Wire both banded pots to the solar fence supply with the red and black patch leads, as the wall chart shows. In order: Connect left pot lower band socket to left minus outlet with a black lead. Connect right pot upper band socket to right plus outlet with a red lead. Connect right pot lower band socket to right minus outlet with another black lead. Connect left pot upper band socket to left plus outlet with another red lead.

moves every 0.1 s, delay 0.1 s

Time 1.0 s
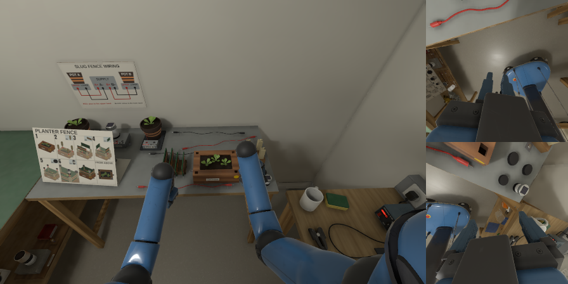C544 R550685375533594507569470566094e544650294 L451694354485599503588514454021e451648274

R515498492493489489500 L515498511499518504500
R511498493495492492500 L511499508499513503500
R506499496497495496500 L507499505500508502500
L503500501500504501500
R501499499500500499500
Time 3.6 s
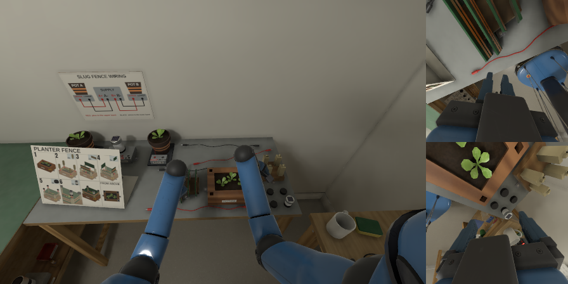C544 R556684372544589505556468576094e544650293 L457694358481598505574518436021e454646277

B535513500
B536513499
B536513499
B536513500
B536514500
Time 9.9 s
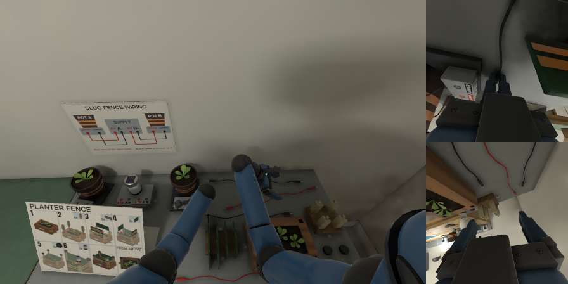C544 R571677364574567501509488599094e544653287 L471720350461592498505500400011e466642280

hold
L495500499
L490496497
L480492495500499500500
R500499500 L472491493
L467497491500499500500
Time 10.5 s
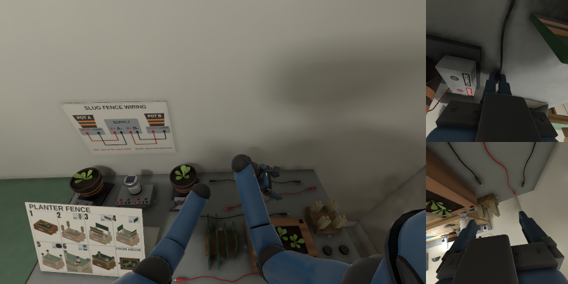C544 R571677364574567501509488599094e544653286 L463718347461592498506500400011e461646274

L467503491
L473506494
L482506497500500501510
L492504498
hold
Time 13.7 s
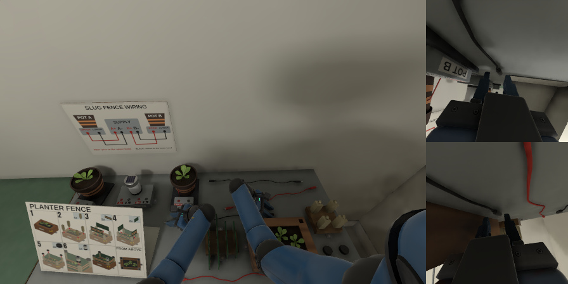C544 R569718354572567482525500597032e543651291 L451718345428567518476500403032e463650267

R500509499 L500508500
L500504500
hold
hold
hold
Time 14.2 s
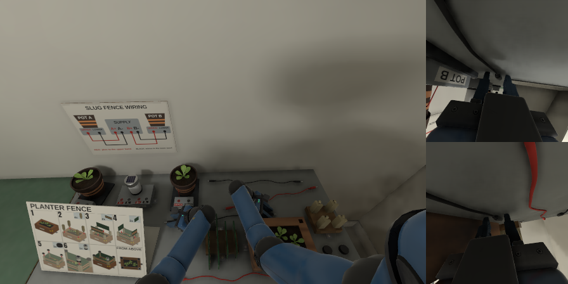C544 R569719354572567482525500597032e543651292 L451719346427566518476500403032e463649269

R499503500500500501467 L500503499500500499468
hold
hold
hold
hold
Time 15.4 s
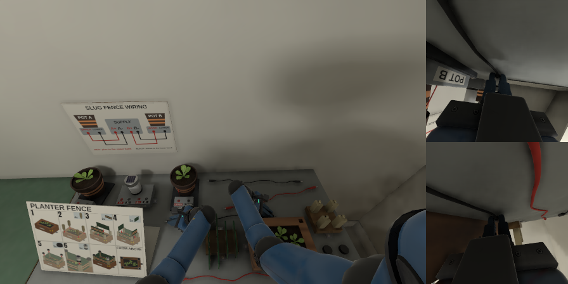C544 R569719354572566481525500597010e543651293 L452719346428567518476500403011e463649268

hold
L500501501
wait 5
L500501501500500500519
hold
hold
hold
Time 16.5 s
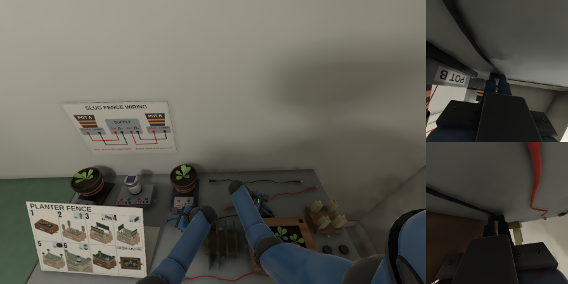C544 R569719354572566481525500597010e543651293 L452719346428566519475501403018e463649268

hold
hold
L500498500499500500500
L499492501
L499488502
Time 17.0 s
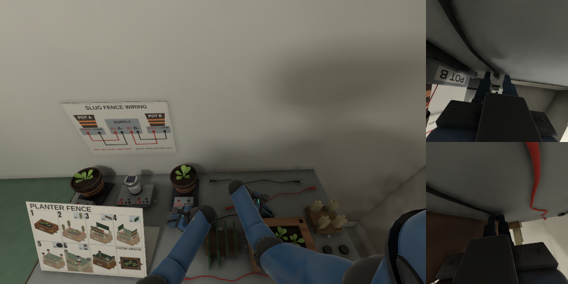C544 R569719353572566481525500597010e543651293 L452717346428567518476500403029e463650267

L500488501
L500491500
L500495501
hold
hold
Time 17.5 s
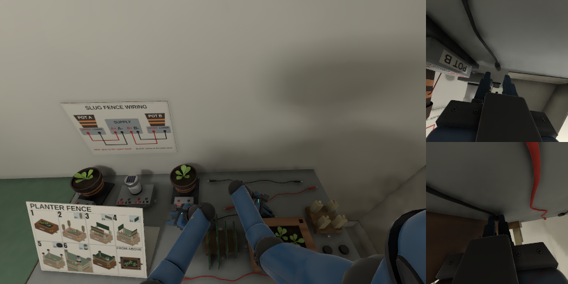C544 R569719353572566481525500597010e543651293 L451713346428567518476500403029e462651266

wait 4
L501500502
hold
hold
hold
L502509502500504500503
L502517504500507500500
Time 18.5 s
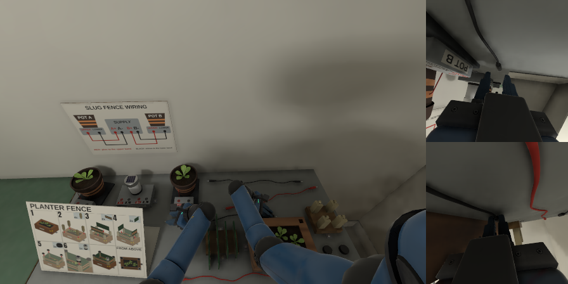C544 R569719353572566481525500597010e543651293 L452714346428567519475500403029e462650266

L501517503500505500500
L501512502
hold
hold
L500504501499500499467
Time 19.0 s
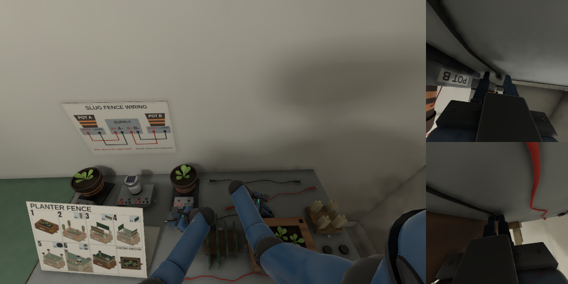C544 R569719354572566481525500597010e543651293 L452719347429566523469500405033e463650267

hold
hold
hold
L500504500
hold
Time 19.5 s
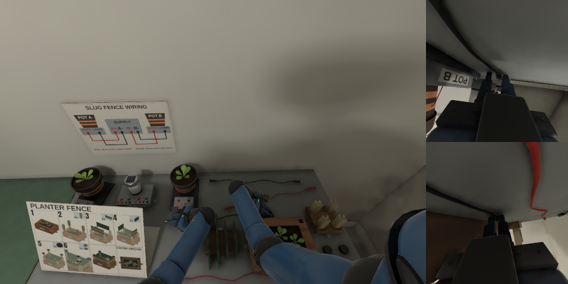C544 R569719354572567481525500597010e543651293 L452719347429567523469500405013e463650267

hold
hold
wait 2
L500501501500500500500
hold
hold
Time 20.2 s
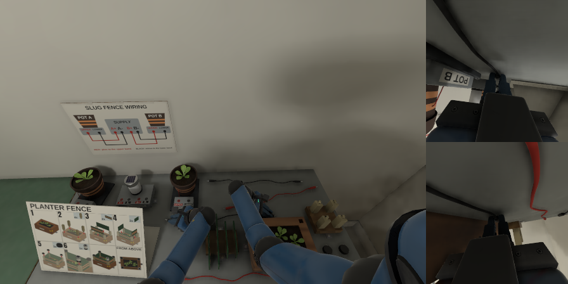C544 R569719354572566481525500597010e543651293 L452719347429566523469500405011e463650267

L500501501
L500500501
hold
hold
hold
L501501501500500500519
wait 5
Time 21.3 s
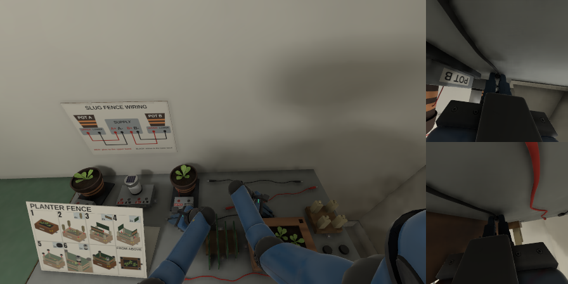C544 R569719354572566481525500597010e543651293 L453719347429567523469500405012e463650267

hold
hold
L500499500
L499495500
L499490500
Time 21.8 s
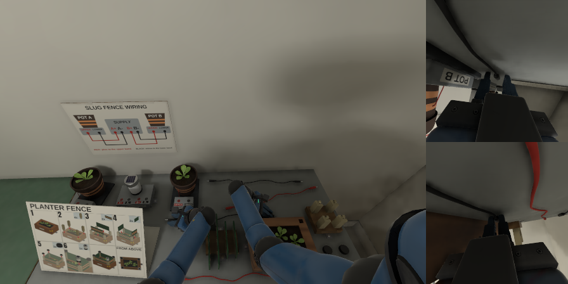C544 R569719353572566481525500597010e543651293 L453719347429567523469500405030e462650266

L499488500
L500489501
L500494501499500500500
hold
hold
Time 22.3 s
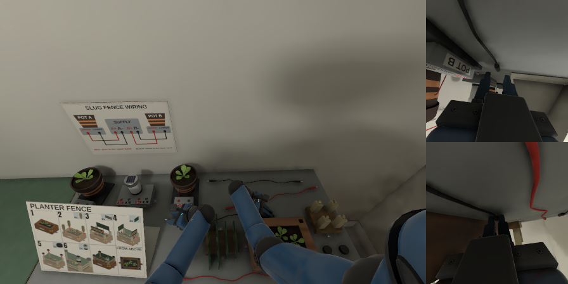C544 R569719354572566481525500597010e543651293 L452714347429567523469500405030e461651264

L501500501
hold
hold
L500501501500501500503
L500508503500502500500
L501515505500504500500
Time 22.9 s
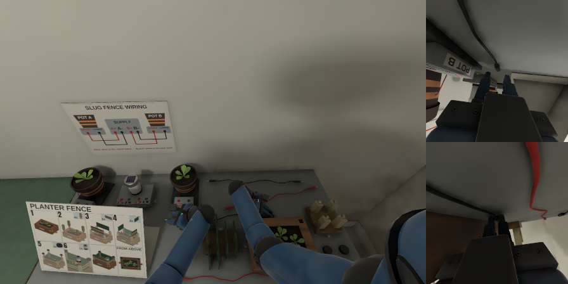C544 R569719354572566481525500597010e543651293 L452715347430567524468500405030e461651264

L501515505
L500511502
L500506501
hold
hold
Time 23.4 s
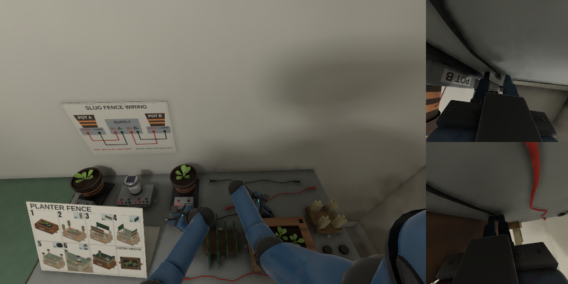C544 R569719354572567481525500597010e543651293 L452719348430567526465500406032e462651266

L500503500500500499468
hold
hold
hold
hold
L500503502
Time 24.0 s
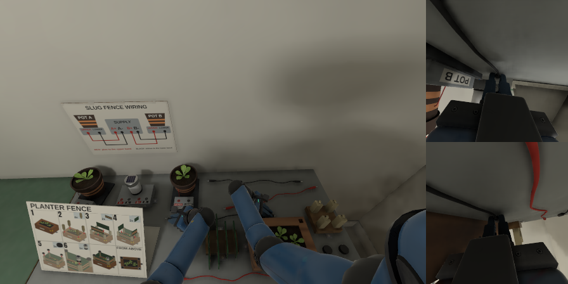C544 R569719354572567481525500597010e542651293 L452719348430567526465500406011e462651266

hold
hold
R501497502 L500497502
R501489502 L500489502
R500478501 L500478501
R498470500501500500500 L500470500500499500500
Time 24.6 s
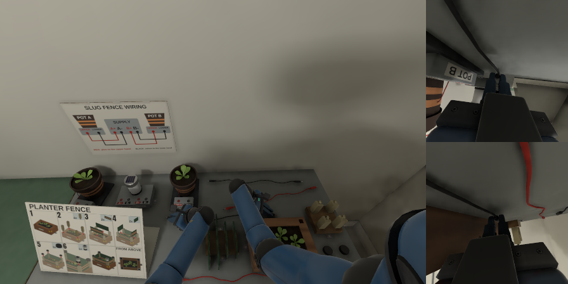C544 R569714353572567482525500597010e543652289 L452714347431567526465500406010e461652262

R489462507505500502500 L498461503500496498500
R480455516510501503500 L494454507500493495500
R473453523514502504500 L489453510500490493500
R470454526517502505500 L483455511501488492500
R468453528519502506500 L478457513501487491500
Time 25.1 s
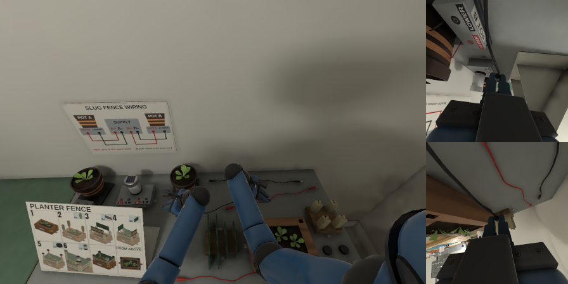C544 R557691363567574496527481594010e541652289 L448690352435574517479504402010e459651266

R468453527520502507500 L474459515502487491500
R468454526521502508500 L469461520504488491500
R468455526521501509500 L466463526507490491500
R468460527520500509500 L464467533510493491500
R467466528519499509500 L462472539513496491500
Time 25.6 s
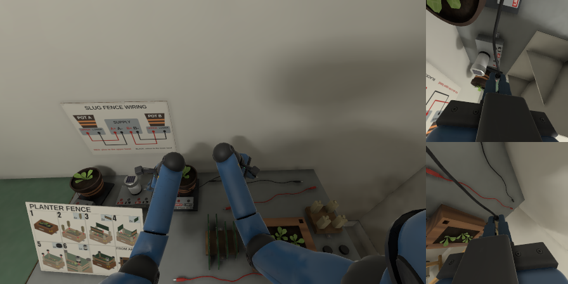C544 R540666378554580524535452580010e535648294 L430670365447584514501516401010e452644281

R463474527517498511500 L461481543515498491500
R459479526516496512500 L461488545515499491500
R458485522514494512500 L461495542515499492500
R460490517511494512500 L463500536514499492500
R467494512508496510500 L470502526512499493500
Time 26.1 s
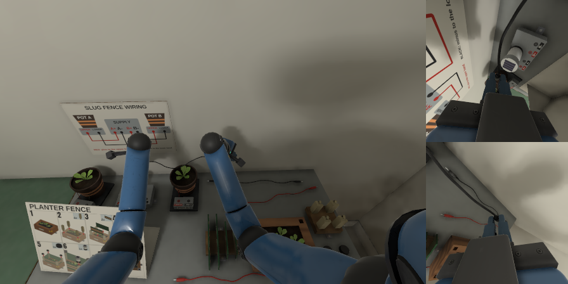C544 R518656390534580550541440568010e530645297 L409664387460585534509540409010e440636290

R476496508506497507500 L478502518509499495500
R488498504 L489502509
hold
R501500499500500501500 L502500500501500500500
R501500499
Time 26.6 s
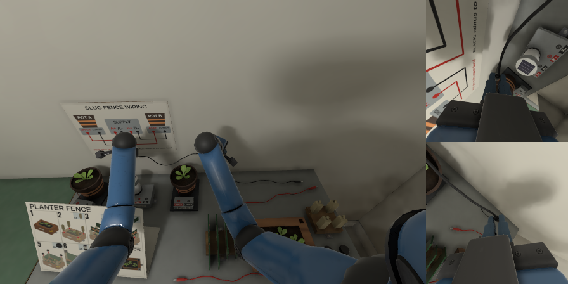C544 R511655392527579555544439566010e528645297 L403665392464584541512547413010e436635291

hold
hold
hold
L499500499
hold
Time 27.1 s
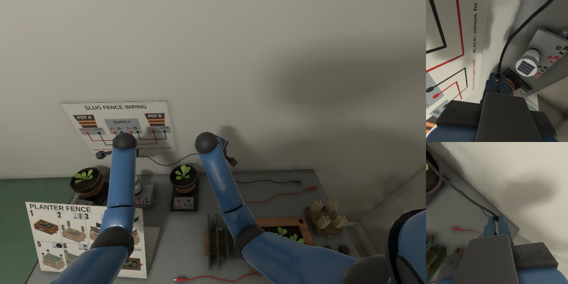C544 R511655392527579555544439566010e529645298 L403665392464584541512548413010e436635291

L500499499
hold
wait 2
B501502501
B504510503
B508520507
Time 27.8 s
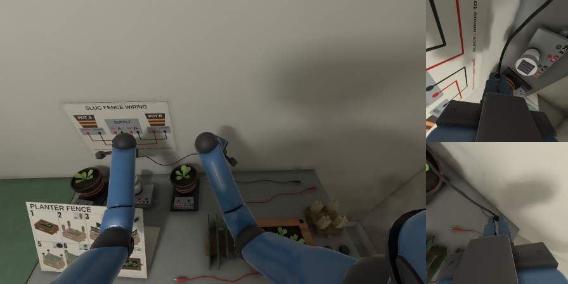C544 R511655393527579555544439566010e527645298 L402664392463584541512548413010e435635291

B512530511
B515539514
B518548517
R496499500500500499500 B521554520
B523558521
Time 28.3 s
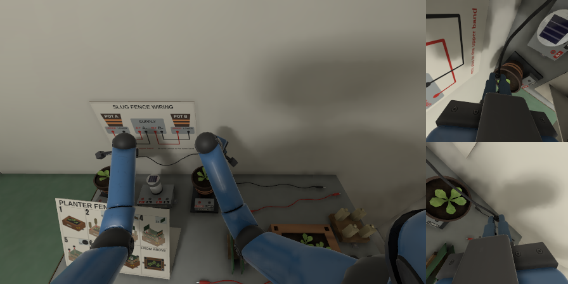C544 R511655392527579555544439566010e528645297 L403665392463584541512548413010e436635291

B523560521
R500500500 B523561522
B522559522
B522556521
B520551518
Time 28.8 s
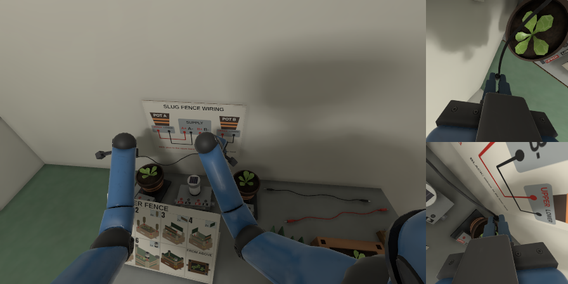C544 R512655393528579555544439566010e529645297 L403665391464584541512548413010e437635291

B517545516
B514537513
B511527510
B507517506
hold
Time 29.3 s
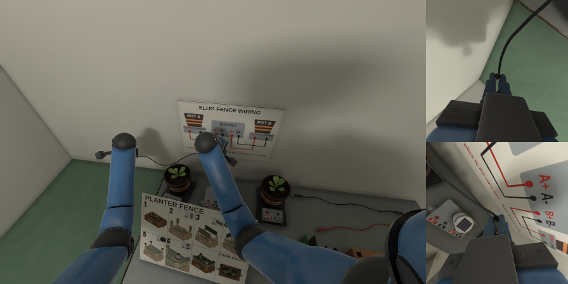C544 R512655393528579555543439566010e530645297 L403665391464584541512548413010e438635291

B500501501
hold
hold
hold
hold
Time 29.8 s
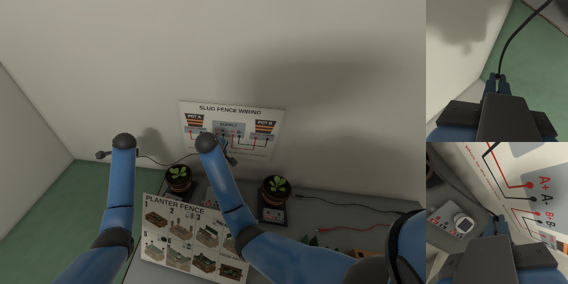C544 R511655393527579555544439566010e528645298 L403664392463584541512548413010e436635291

hold
hold
hold
hold
R504497496501500503500 L505503493497501496500
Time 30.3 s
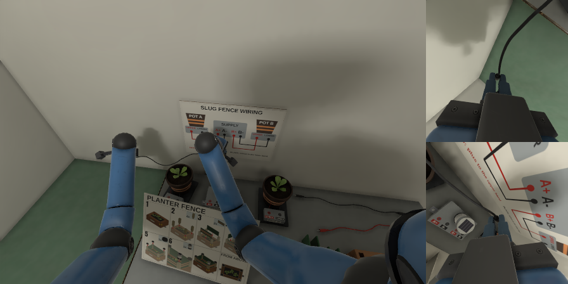C544 R511655393528579555544439566010e528645298 L403665392464584541512548413010e436635291

R506494491501500505500 L508508486493501490500
R508492487502500507500 L513510479489502485500
R511490483502500508500 L518511474486504482500
R515491480502499509500 L522512470484506480500
R517493478502499509500 L524513467484508479500
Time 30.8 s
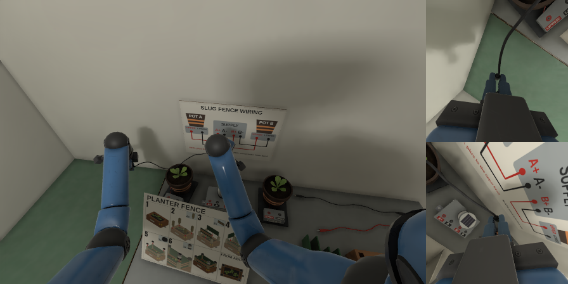C544 R517650385516580558551443565010e534649292 L411670380491597523516524404010e433635291

R519499476501500508500 L526517465484509478500
R519506474499500507500 L527523465485508478500
R514518472496498507500 L534529472489507477500
R508528472494496507500 L543533481494506476500
R501534475494495508500 L550532495499503476500
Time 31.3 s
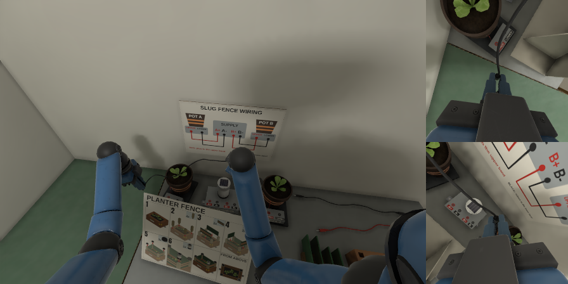C544 R525657371502584555557454568010e544656278 L429684365534594500506498400010e430637288

R495535478494494508500 L553528506503499477500
R492531482495495508500 L550525509505495480500
R492526486496496508500 L543523506504494483500
R493519490497497507500 L533518503502494487500
R495512493498498504500 L523513502501495491500
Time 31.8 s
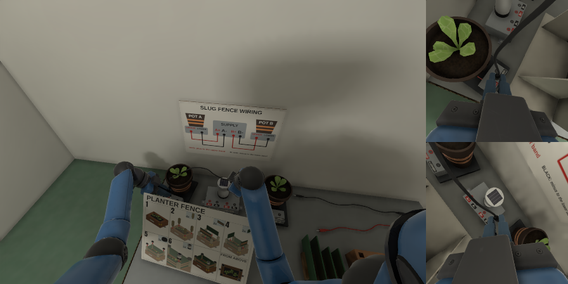C544 R521673362486587547556468576010e548658266 L453697367563577508512500401010e433639286

R497506496499499502500 L513508500
L504503500500499499500
L501500500
R500500500
hold
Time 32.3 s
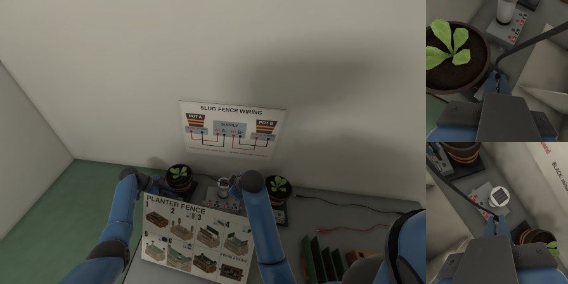C544 R521674361484587546556470577010e548658264 L456699367566575510515500401010e434640285

hold
hold
hold
hold
hold
hold
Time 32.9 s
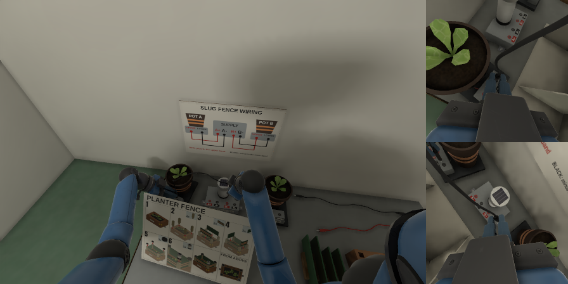C544 R521674361484587546556470577010e548658264 L456699367566575510515500401010e434640285

L499504500
L499508500
L499508500
L499507501
L499507500
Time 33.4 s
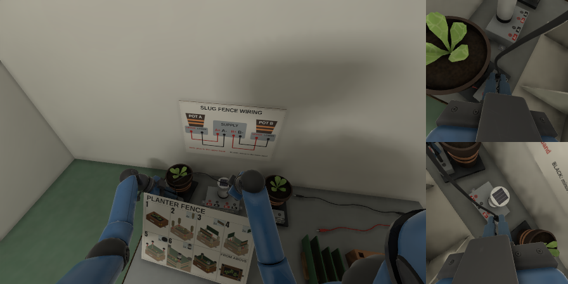C544 R521674361484587546556470577010e548658264 L456702368566575509515500401010e434638287

L500507500
L500506500
L500505500
hold
hold
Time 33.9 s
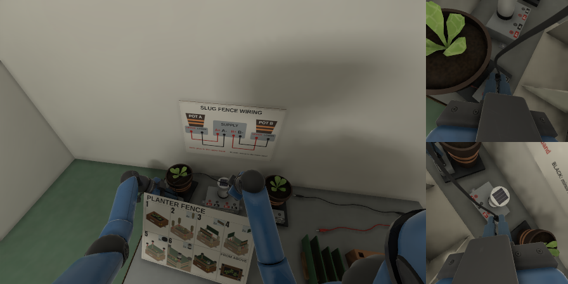C544 R521674361484587546556470577010e548658265 L456705368566574510515500401010e433637288

hold
L500508500
L500512500
L500514500500499501500
L500518499
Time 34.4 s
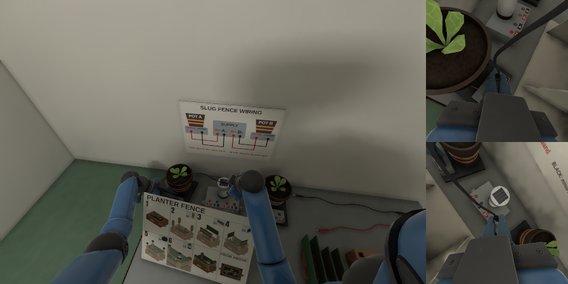C544 R521674361484587546556470577010e548659266 L456706369567573510515500401011e432636291

L499517500
R499501503 L499513502
hold
hold
hold
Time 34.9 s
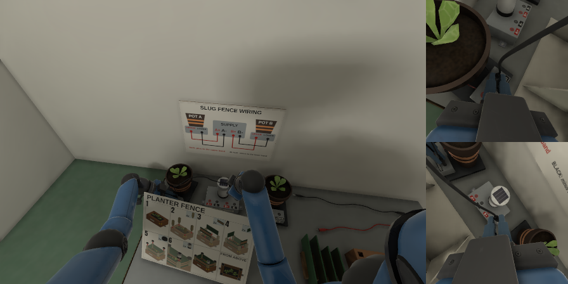C544 R521674361484587546556470577010e548659266 L456708369568573510515500401010e432635292

hold
L499505502
L499502502500499502510
L500501502500500502500
hold
hold
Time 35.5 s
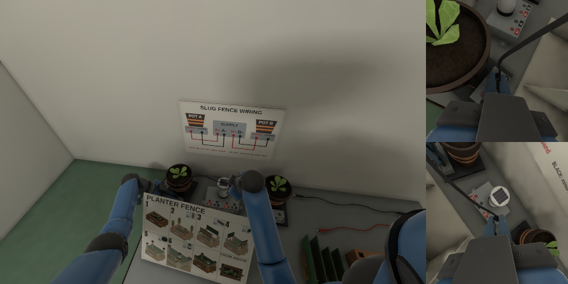C544 R521674361484587546556470577010e548658265 L456708368567574509515500401018e433636289

L499499499
L496494499
L493488499
L491481498
L490475498
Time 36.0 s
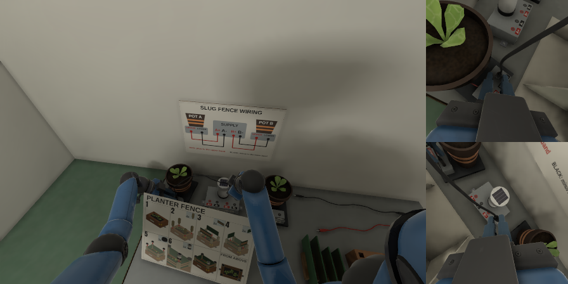C544 R521674361484587546556470577010e548658265 L454705368566575510515500401020e432638286

L484464500500498501500
L476455503500495503500
L471451507501491506500
L469449513502487508516
L470448520503482508500
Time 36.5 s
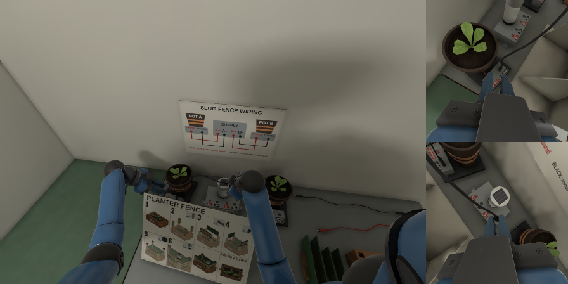C544 R521674361484587546556470577010e548658264 L442682369559579518525503403020e430641283

L472448525505479507520
L474447528507477505500
L475447529508476504500
L478449526509478502500
L482452522509480501500
